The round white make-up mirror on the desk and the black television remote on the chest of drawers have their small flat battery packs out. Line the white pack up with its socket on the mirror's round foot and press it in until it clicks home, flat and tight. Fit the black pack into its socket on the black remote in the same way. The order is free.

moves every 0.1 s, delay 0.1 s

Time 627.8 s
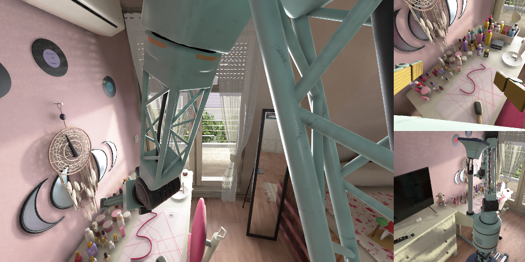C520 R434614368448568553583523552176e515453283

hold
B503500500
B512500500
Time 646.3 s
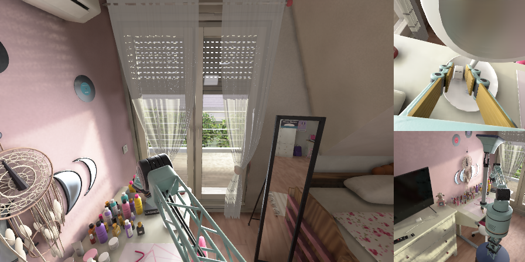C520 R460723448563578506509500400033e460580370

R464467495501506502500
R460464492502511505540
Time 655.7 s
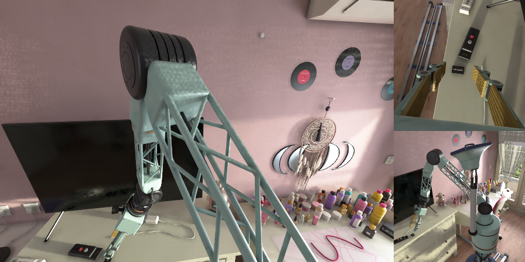C520 R406668358443582494489500599074e483489328

hold
R500499500
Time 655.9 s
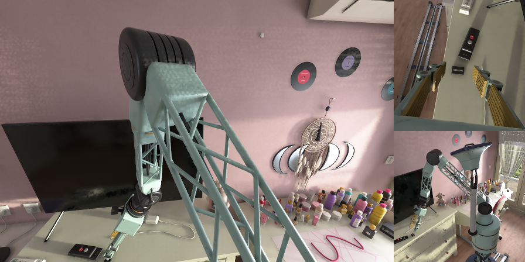C520 R406668358443582494489500599074e482489329

R498502500500500500492
R494510499
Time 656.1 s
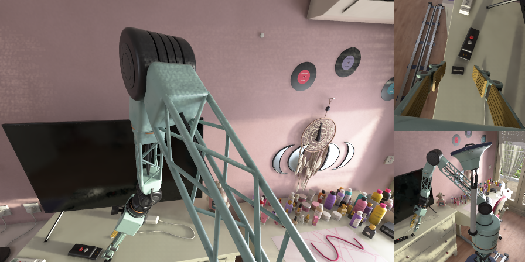C520 R406668358443582494489500599072e482490329

R489520498500499500500
R487525498
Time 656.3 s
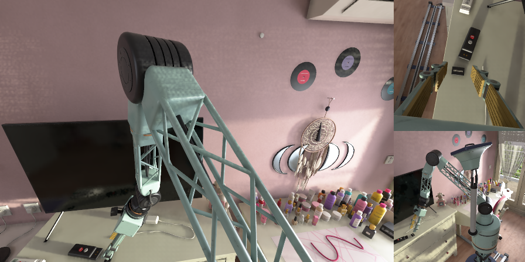C520 R405671357443582494489500599066e481491329

R488525498500499500500
R491521499
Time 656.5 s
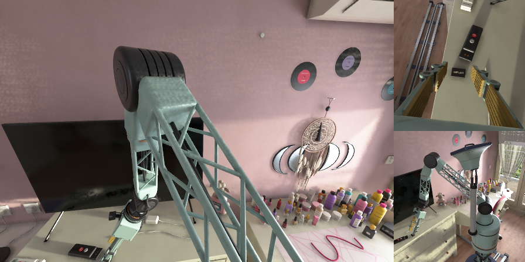C520 R402677357443582493488500599066e477495332

R495518499
R498513500
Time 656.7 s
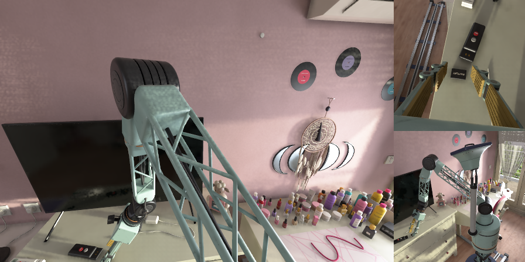C520 R400681357443582492487500599066e474499333

R499509500500500501460
R499505501500500500460
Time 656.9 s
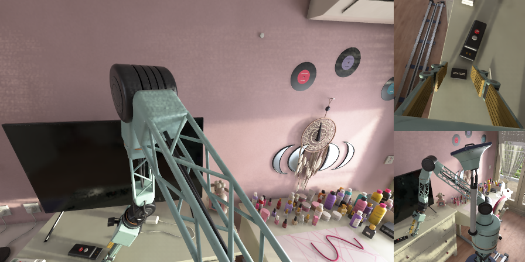C520 R400684357443582493487500599066e472502335

R500502500500500500460
R500502500500500500460
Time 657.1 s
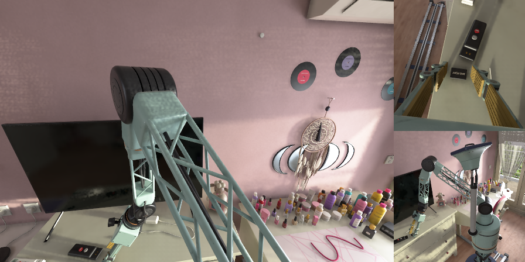C520 R399684357443582493487500599060e471503336

R500502499500500500460
R499502499500500500460
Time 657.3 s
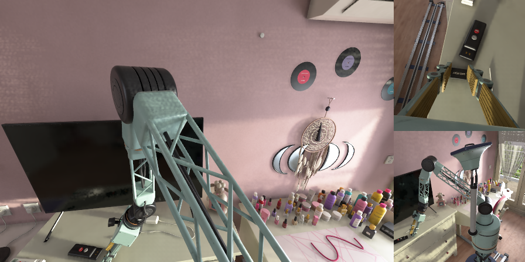C520 R399684357443582493487500599043e472503336

R500502499500500500490
R500502500500500500490
R500502500500500500490
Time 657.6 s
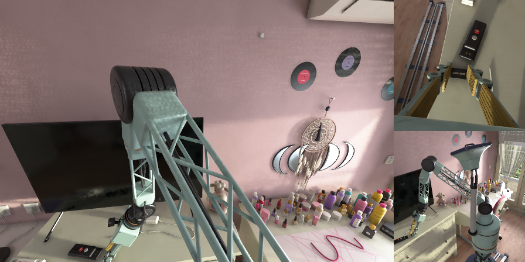C520 R399684357443582493487500599042e472503336

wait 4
R498493500
R497483500500501500500
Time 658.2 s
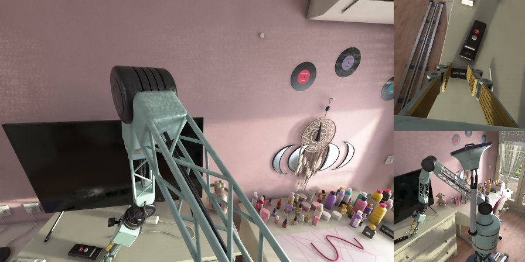C520 R399684357443582493487500599042e472503336

R497477500500505499500
R497478501500510499500
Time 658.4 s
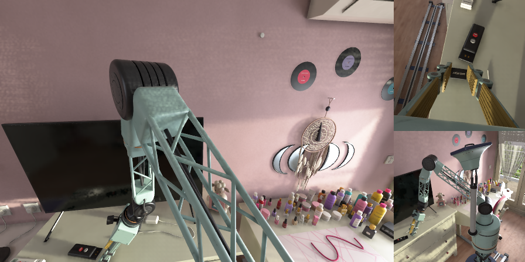C520 R399679357443582493489500599042e473500334

R496481501500514500500
R496485501500515500500
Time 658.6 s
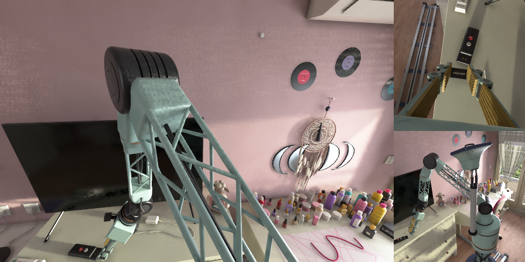C520 R398675357443582498498501600042e474496330

R493493502501511500500
R490503502501507500500
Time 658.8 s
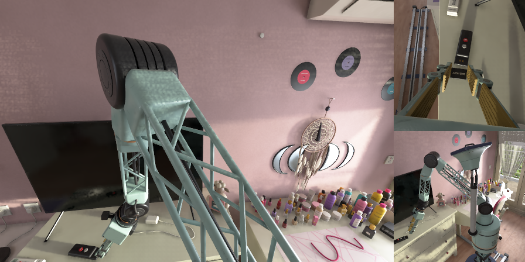C520 R397672358443582505509501600042e474492325

R489509502
R492510501
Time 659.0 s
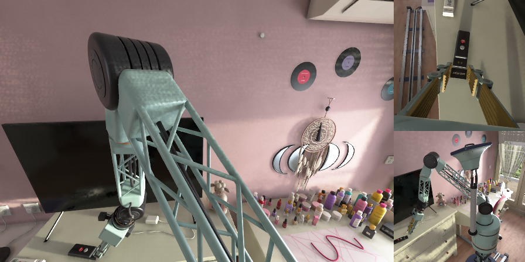C520 R395673358443582507513500599042e472493323

R496506501
R498502500
